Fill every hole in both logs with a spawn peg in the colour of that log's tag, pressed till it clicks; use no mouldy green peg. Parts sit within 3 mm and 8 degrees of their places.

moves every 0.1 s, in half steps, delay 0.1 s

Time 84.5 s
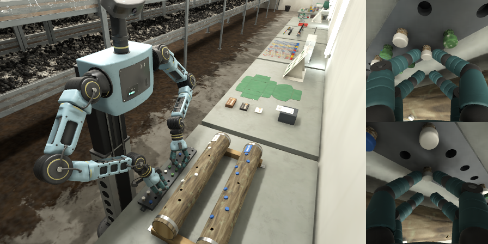C533 R483718437548587515471500596013t519486632i519515632m481512631r481487631e403638385 L503719476515587452596499529014t519514631i519484631m481490631r481510631e509646573

Rm500496500r500504500 Lm500503500r500497500
Rm500496501r500504501 Lt500496499i500507498m500505498r500496498
Rm500496501r500504501 Lt500493497i500512496m500509495r500491495
Rt500502499i500498499m500499499r500501499 Lt500491496i500515494m500512493r500488493
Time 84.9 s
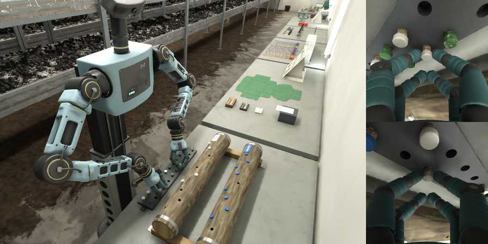C533 R483718437548587515471500596013t519486631i519516631m481508631r481492631e403638385 L503719475515587452596499529013t519514631i519485631m481493631r481507631e509646573

Rt500506498i500492498m500494497r500506497
Rt500509497i500487496m500489494r500511494 Lt500491497m500512494r500488494
Rt500509496i500486494m500488493r500512493 Lt500492497
Rt500509496i500485494m500488494r500512494 L498498501
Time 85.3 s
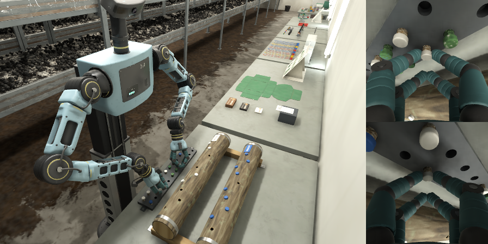C533 R483718437548586515471500596010t519488631i519515631m481506631r481494631e403638385 L503719475515587452596499529010t519513630i519486631m481494630r481506630e509646573

R498492501 L498492501
R498482501 L498480501
R498462501 L499460503
R502442499499500498500 L504440500
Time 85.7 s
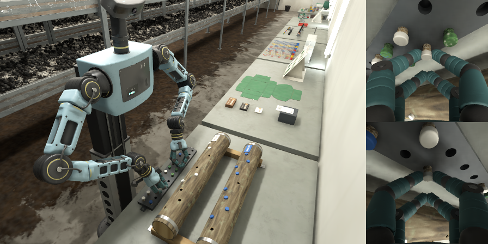C533 R483717437548586515471500596010t519488630i519514631m481505630r481494630e403638385 L503717475515587452596499529010t519513630i519486631m481494630r481506630e509646573

R511422491496500493500 L527418495500500504500
R525410480491500485500 L556404491501500506500
R538404470489500479500 L581402490503500508500
R547408462488500477500 L597406489504500507500
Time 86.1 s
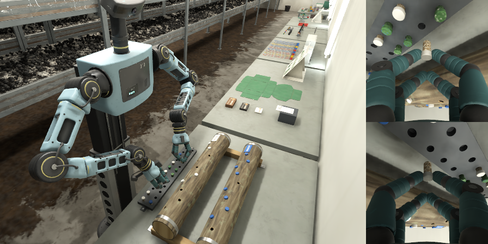C533 R484706436551585513471503596010t519488630i519514631m481505630r481494630e402634382 L507706475514587453596501529010t519513630i519486631m481494630r481506630e513641574

R554414455487500475500 L608416487504500507500
R558426450487500475500 L614426486504500507500
R564448448488500477500 L612448480503500508500
R565472453489500479500 L604470478503500508500
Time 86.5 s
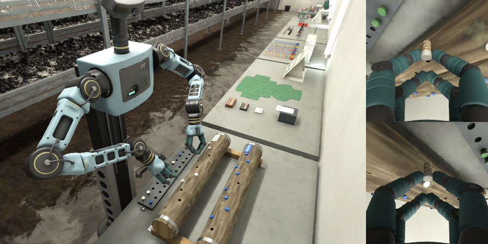C533 R494691428562578507472514595010t519488630i519514631m481505630r481494630e401628379 L525691473510589455596504529010t519513630i519486631m481494630r481506630e521633573

R553488465492500484500 L579486479
R535496476494500490500 L552494484
R517496489 L525496494500498500500
hold
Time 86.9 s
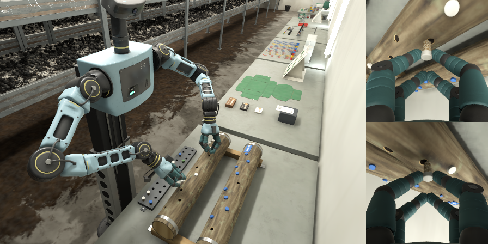C533 R503688421569572504473521594010t519488630i519514631m481505630r481494630e404628378 L540687469506590456595507529010t519513630i519486631m481494630r481506630e525630569

hold
hold
hold
hold
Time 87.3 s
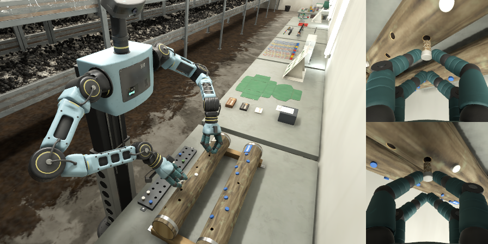C533 R504687421570572503473522594010t519488630i519514631m481505630r481494630e404628378 L541687469507590456595507530010t519513630i519486631m481494630r481506630e525630568

hold
R500504500 L497506499
R500510500 L496512500
R502514499 L496516500501500502500
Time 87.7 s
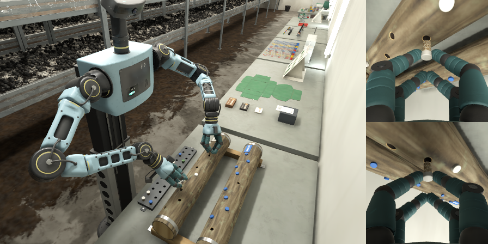C533 R504688420570572503473522594010t519488630i519514631m481505630r481494630e404629378 L541688469507590456595507530010t519513630i519486631m481494630r481506630e525630568

R502512499 L497516502
R502508499 L498510501
hold
hold
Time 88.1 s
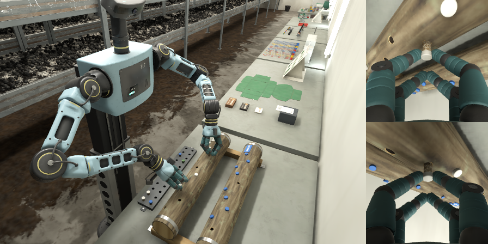C533 R505690420570572503473522594010t519488630i519514631m481505630r481494630e404629379 L540690469506590457595508530010t519513630i519486631m481494630r481506630e525631568

hold
R500504500i500483492m500487493r500514493 L498504501t500491496i500517492m500514493r500487493
R502508499t500510496i500481492m500485492r500515492 L497510502t500490496i500518491m500515492r500485492
R503514501t500511496 L497516502
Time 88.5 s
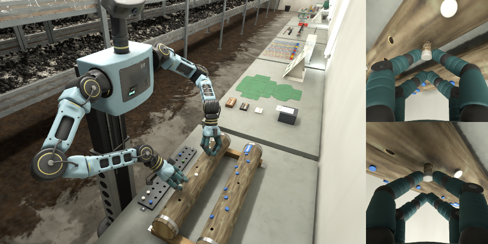C533 R505690420570572503473522594009t519488630i519514631m481505630r481494630e404630379 L540691469506590457595508530010t519513630i519486631m481495630r481506630e525631568

R504516500 L497516502t500489496i500518492
R503514498 L497514499
Ri500482492 L497512499
hold
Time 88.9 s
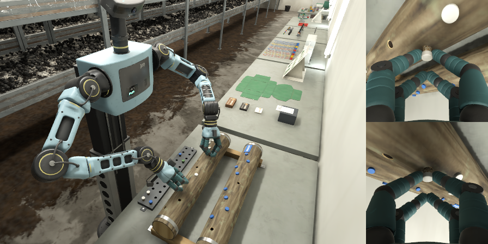C533 R505692420570572503474522594009t519488631i519514631m481505630r481494630e405631379 L540693469506590457595508530010t519513630i519487630m481495630r481506630e525632567

hold
R498502501t500508497i500486494m500488494r500512494 L498502501t500492497i500513495m500512494r500488494
R498498501t500503499i500495498m500496498r500504498 L498498501t500497499i500505498m500504498r500496498
R497488502t500499500i500501500m500501500r500499500 L500488500t500501500i500499500m500499500r500501500
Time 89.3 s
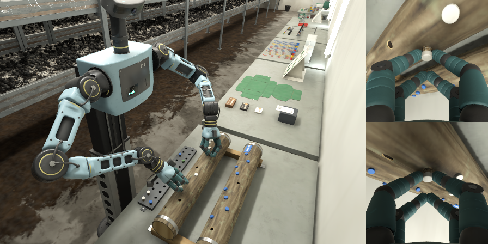C533 R505692420570572503474522594010t519488631i519514631m481505630r481494630e405631379 L540693469506590457595508530010t518513630i519486631m481494630r481506630e525632567

R494478501t500497500i500503500m500503500r500497500 L504476500t500503500i500497500m500497500r500503500
R493470497t500495500i500505500m500505500r500495500 L513470502t500505500i500495500m500495500r500505500
R495470489t500493500i500508500m500512500r500489500 L519474507t500507500i500493500m500488500r500511500
R500480481t500495500i500505500m500511501r500489501 L522486510t500504501i500495500r500511501
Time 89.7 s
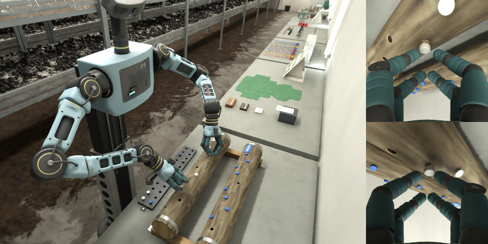C533 R505689419570572503474522594018t519484631i519518631m481510630r481490630e404629379 L542689469506590457595508530019t518517631i519482631m481490630r481510630e525631568

R502490477i500501500 L522498510i500499500
R506504482 L516508507
R505512490i500498500m500502500r500498500 L507516503m500498501r500502500
R506520494 L499520503
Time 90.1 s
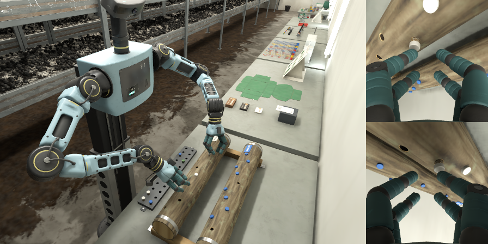C533 R506688416570572503473522594025t519480631i519521631m481519631r481481631e404627377 L545689470506590457595508530024t518520631i519480631m481481630r481519631e526630568

R505524497m500501500 L496526505r500501500
R508532495 L498534504
R512536493 L499540503i500499502
Ri500502502 L500538504
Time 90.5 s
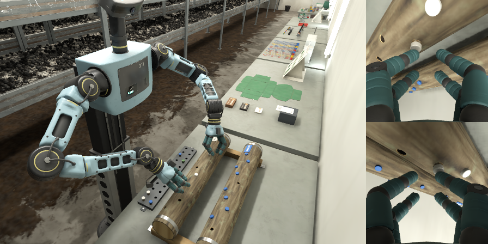C533 R506690416570572504473521594022t519480631i519519629m481520631r481480631e405628378 L544691470506589456595508530022t518520631i519482629m481480631r481520631e525631568

R509522492i500503503 Li500497503
Ri500504504 Li500496503
Ri500505504 Li500495504
Ri500506505 L505526504503502498500i500494504
Ri500507505 Li500493505
Ri500508505 Li500492505
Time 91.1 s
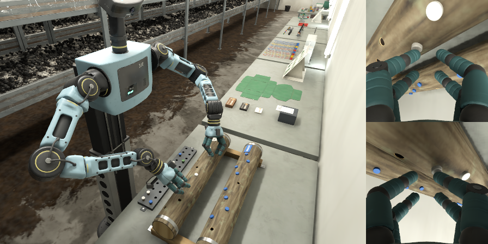C533 R506691417570572504473520594020t519480631i519516629m481520631r481480631e405629378 L544692470506589456595509530021t518520631i519483629m481480631r481520631e525631567

Ri500509505
R502508496i500510505 L494512506i500491504
R484486508498502501500i500511505 L479486508502500496500i500491504
R460476523500500504500i500512505 L448476516500500496500i500490504
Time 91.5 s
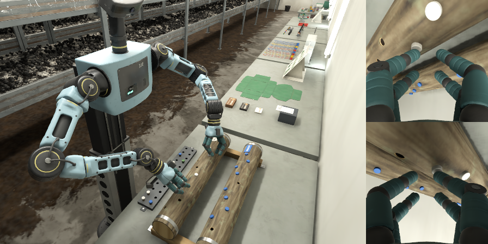C533 R505690416569572504473521594020t519480631i519517631m481520631r481480631e405628378 L544691470506590456595508530021t518520631i519483631m481480631r481520631e525631567

R432480538504500510500 L415482522499500494500
R411498546506500513500i500500499 L386498528496500493500i500500499
R402520547508500516500i500495497 L374520529496502493500i500504497
R409538543509500518500i500494497 L377536525496502493500i500505497
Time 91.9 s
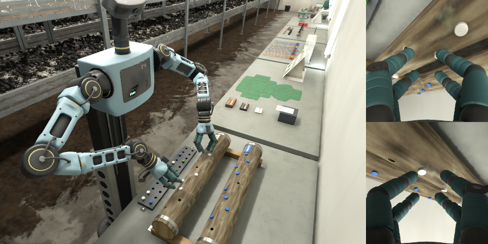C533 R495689422565576505473517595029t519480631i519525634m481520631r481480631e400624377 L530690474509589456595506530028t518520631i519475633m481480631r481520631e523630573

R417552537509500518500i500496498 L384548518497502495500
R423560536510500520500 L388556517497500495500
R425566535510500520500 L390560516497500495500
R427572534512500519500 L391566518497500495500
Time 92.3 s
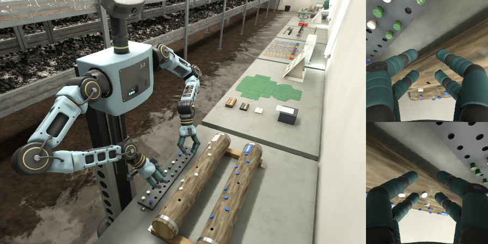C533 R481697428557582510471509595024t519480631i519521631m481520631r481480631e395623378 L511698477512588454596503529024t518520631i519479631m481480631r481520631e517635577

R433578532511498517500 L397576519497500495500
R448574525507498515500 L419574517497500495500
R469562515504500510500 L452564511
R488548507 L482548504
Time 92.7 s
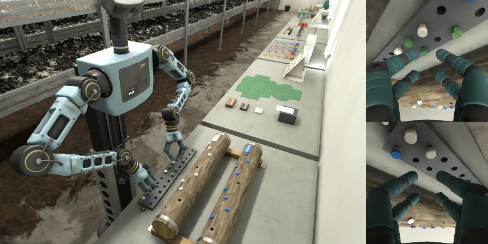C533 R470710433549586514470501596024t519480631i519521631m481520631r481480631e393626380 L495710480515587452596500530024t518520631i519479631m481480631r481520631e508643577

R497538502 L495538503
R500530500 L499530503
R498526501 L499526503
R498520501 L499520503
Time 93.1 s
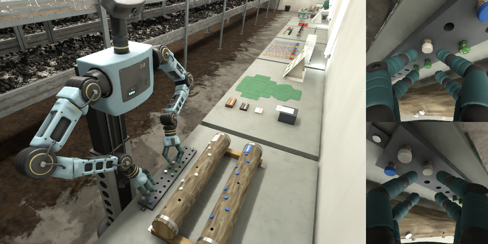C533 R470716433548587514471500596024t519480631i519521631m481520631r481480631e394630382 L494716480515587452596500529024t518520631i519479631m481480631r481520631e505646577

L498512501
hold
hold
hold
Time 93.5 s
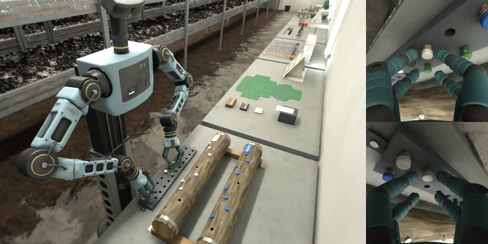C533 R470718433548587514471500596024t519480631i519521631m481520631r481480631e394631382 L494718480515587452596500529024t518520631i519479631m481480631r481520631e505646576

Rt500504500i500494500m500495500r500505500 Lt500494500i500505500m500506500r500495500
hold
Rt500504500i500494500m500495500r500505500 Lt500494500i500505500m500506500
Rt500504500i500494500m500495500r500505500 Lt500494500i500505500m500506500r500495500
Rt500504500i500494500m500495500r500505500 Lt500494500i500505500m500506500r500495500
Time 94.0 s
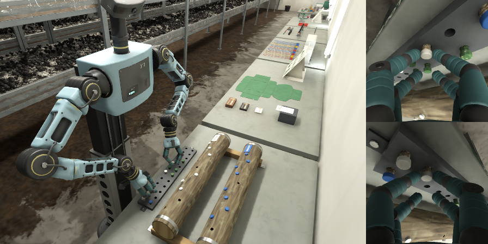C533 R470718433548587514471500596014t519484631i519515631m481515631r481485631e394631382 L494718480515587452596500529014t518514632i519484631m481486631r481515631e505646576

Rt500499500i500499500m500495500r500505500 Lt500499499i500500499m500506500
Rt500499500m500495500r500505500 Lm500506500r500495500
Rm500495500r500505500 Li500500499m500506499r500495500
Rm500495500r500505500 Lm500504500r500495500
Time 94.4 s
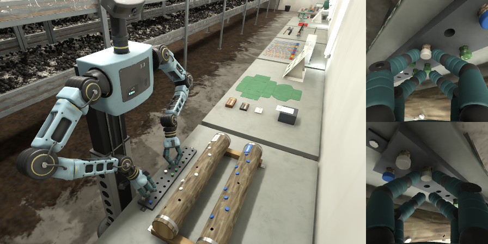C533 R470718433548587514471500596014t519484631i519514632m481509631r481491631e394631382 L494718480515587452596500529013t518513631i519483631m481493631r481510631e505646576

Rt500501500i500496499m500499500r500501500 Li500499500r500495500
Rt500505498i500491496m500495497r500505497 Lt500498499i500503499m500504498r500497498
Rt500508497i500486494m500490494r500510494 Lt500494498i500509497m500509495r500492496
Rt500509496i500485493m500488493r500512493 Lt500491496i500514495m500514492r500488493
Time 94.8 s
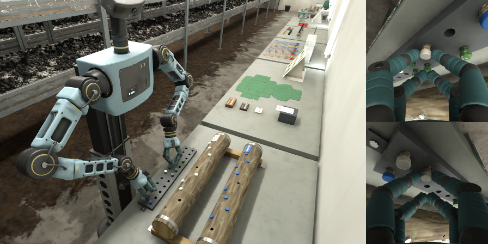C533 R470718433548587514471500596011t519485631i519513631m481506631r481494630e394631382 L494718480515587452596500529013t518512631i519483631m481495631r481508631e505646576

R498500501m500489494r500511494 Lr500487494
Rr500511495
R498492501m500489495 L498494501i500513495
R498482501 L498484501
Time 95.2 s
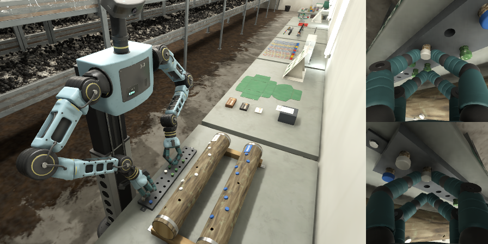C533 R470718433548587514471500596010t519486630i519512631m481506630r481494630e394631382 L494718480515587452596500529010t518511630i519485630m481496630r481507631e505646576

R498462501 L498462501
R502442499 L501442502499500498500
R521424485501500502500 L510428494493500485500
R544414465502500503500 L523426488485500472500
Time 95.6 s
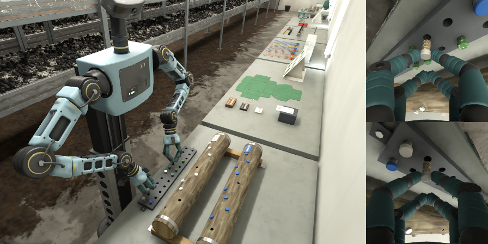C533 R470712433548587514471500596010t519486630i519512631m481506630r481494630e394628381 L494712480515586452596500529010t518511630i519485630m481496630r481507631e506645577

R565414450503498505500 L535430481480500460500e498494508
R576420441504498507500 L542434476477500455500e499498506
R584426434504500507500 L548440470476500454500
R586434430504500507500 L551446468474500455500
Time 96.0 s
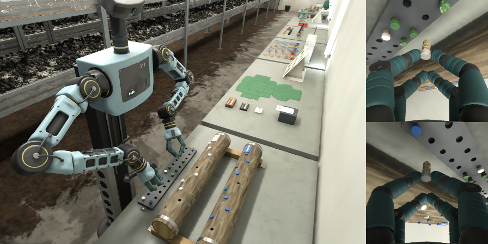C533 R481698425545588516470498596010t519486630i519512631m481506630r481494630e397621377 L501700476532576443594482530010t518511630i519485630m481496630r481507631e506643579

R591440430503500505500 L554456466474500455500
R592450431503500505500 L557464467475500456500
R589466435503500505500 L557480467476500458500
R584482441503500505500 L555492471481500462500
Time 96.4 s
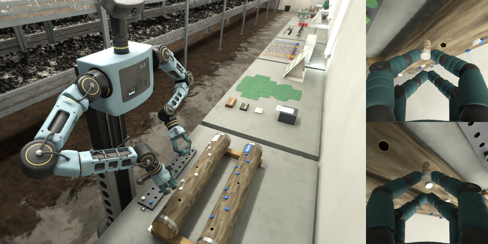C533 R496689412542589518471495595010t519486630i519512631m481506630r481494630e403620374 L511692470549556434587464534010t518511630i519485630m481496630r481507631e505645578

R564494458 L541502479485500472500
R542498474 L525502487490500480500
R519498488 L511502495
hold
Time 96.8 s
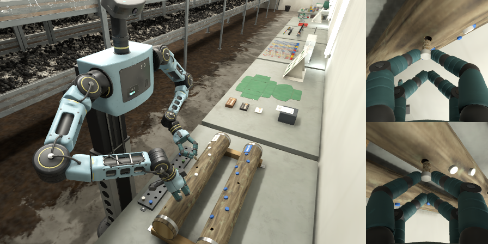C533 R506687405539590519470492595010t519486630i519512631m481506630r481494630e412623375 L518692466557542429580453537010t518511630i519485630m481496630r481507631e505647576

hold
hold
hold
hold
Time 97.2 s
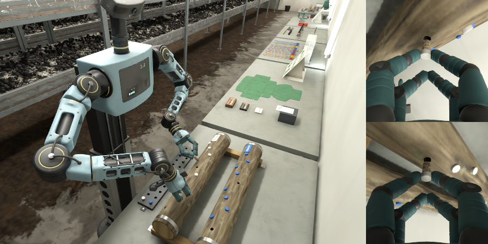C533 R507687405540590519471493595010t519486630i519512631m481506630r481494630e412623375 L518692466558541429580453537010t518511630i519485630m481496630r481507631e504647576

hold
R499500503
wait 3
R498504504 L502500499
R496508505 L506502499
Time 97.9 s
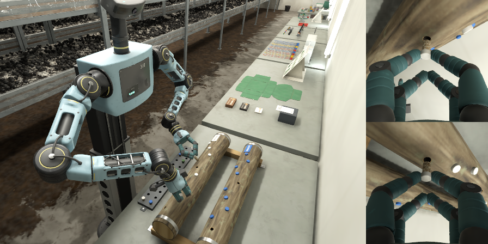C533 R507687405540590519471493595010t519486630i519512631m481506630r481494630e412623375 L518692466558541429580453537010t518511630i519485630m481496630r481507631e504647576

R496512505 L508506497
R498512504 L508508497
R498510504
hold
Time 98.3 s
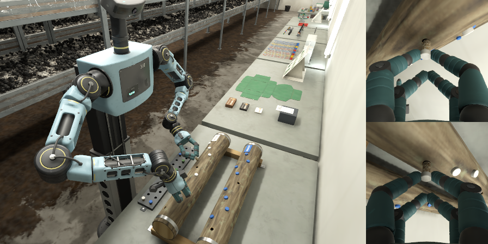C533 R507689405540590519471493595010t519486630i519512631m481506630r481494630e412624375 L519693465558541429580453537010t518511630i519485630m481496630r481507631e505647575

L501500502
hold
R498498501
hold
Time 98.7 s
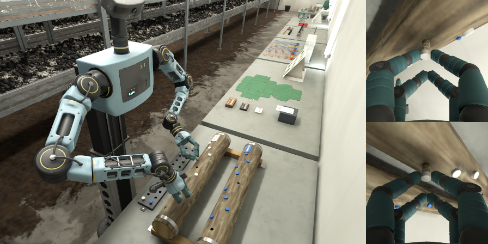C533 R506690405540590519471493595010t519486630i519512631m481506630r481494630e412624375 L520693465558541429580453537010t518511630i519485630m481496630r481507631e505647575

R498502501501500502500t500510497i500483493m500486493r500514493 L503502501t500491497i500517493m500516492r500485492
R499506503i500482492e503496498 L504506500m500516491r500484491
R499512503t500511496m500485492 L508510497
R499516503 L510512496t500490496r500484492
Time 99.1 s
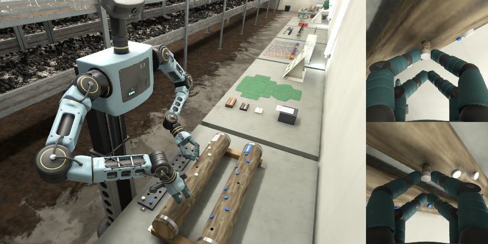C533 R506691405539590519471493595010t519485630i519512631m481506630r481495630e413624375 L520694465558541429580453537010t519511630i519485630m481496630r481507630e505647575

R497516502 L510510496
L508508497
hold
hold
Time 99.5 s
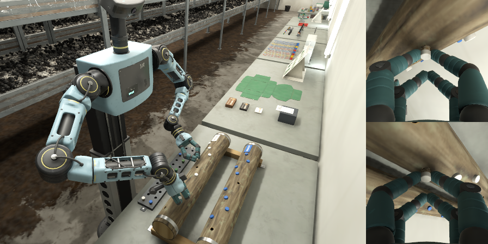C533 R506692405539590519471493595009t519486630i519512631m481505630r481494630e413624375 L521695465558541429580453537010t518511630i519485630m481496630r481507630e505648574

hold
R499500503t500508497i500486494m500489494r500511494 L500500500t500493497i500513495m500513494r500488494
R499498503t500503499i500495498m500496498r500504498 L498498501t500497499i500504498m500504498r500496498
R500488500t500499500i500501500m500501500r500499500 L493492504t500501500i500499500m500499500r500501500
R502478496t500497500i500503500m500503500r500497500 L488484507t500503500i500497500m500497500r500503500
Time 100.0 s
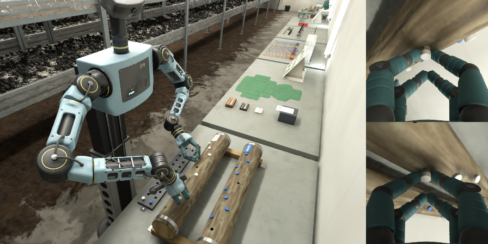C533 R506692405539590519471492595010t519485630i519512631m481506630r481494630e413624375 L521695464558541429580453537011t518511630i519485630m481496631r481507630e505648574

R505472490t500495500i500505500m500505500r500495500 L489476512t500505500i500496500m500495500r500505500
R506474482t500494500i500507499m500511500r500489500 L494472518t500508500i500491500m500487500r500510500
R507486477t500498501i500506500m500511501r500489501 L508478516t500506500i500494500m500487500r500510500
R507496477i500503500 L516484511i500500501
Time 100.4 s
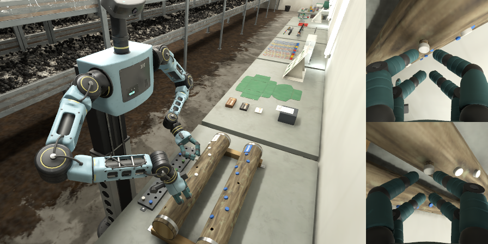C533 R507689404539590519471492595020t519480630i519517631m481512630r481488630e413623375 L520692466558541429580453537021t518517631i519480631m481490631r481513631e505647576

R504508483 L519496505
R500516493 L516506499
R497522499 L514514496
R497526502m500501500r500499500 L516520495
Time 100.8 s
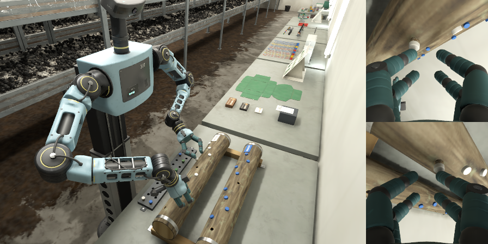C533 R508689401539590520471492595023t519480631i519520631m481519631r481481631e413623374 L523690467557541429580453537025t518520631i519479631m481480631r481520631e506645577

R496534500t500499500 L521524492
R497538499 L526526489
R498538497498500501500i500503502 L527526490
Ri500504503 Li500497502
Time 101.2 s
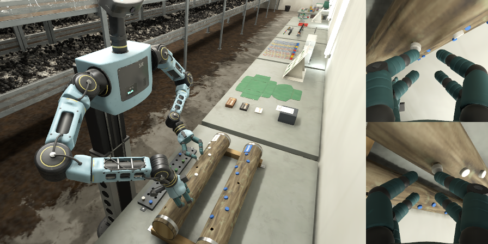C533 R507691401540590520471492595021t519480631i519517629m481520631r481480631e414624375 L523693467557541429580453537022t518520631i519482630m481480631r481520631e506645576

Ri500505504 L521514492501498497500i500495503
Ri500506504
Ri500507505 Li500493504
Ri500508505 Li500492504
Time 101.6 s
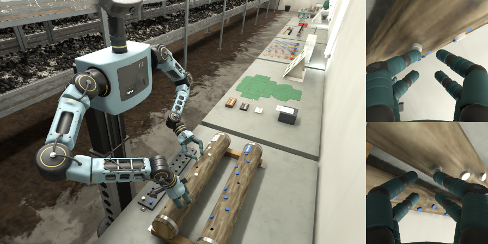C533 R507692402540589520471492595020t519479631i519516629m481520631r481480631e414624375 L523693467557541429581454537020t518520631i519484629m481480631r481520631e506646576

R496510500i500509505 L504504500503498501500i500491504
R481484512i500510505 L475486509506498506500i500491505
R458476526496500498500i500511505 L445480513511498514500i500490505e497494511
R426480544497500495500i500511504 L416484509515500524500
R401498557496500493500i500500499 L404500505518500533500i500501499
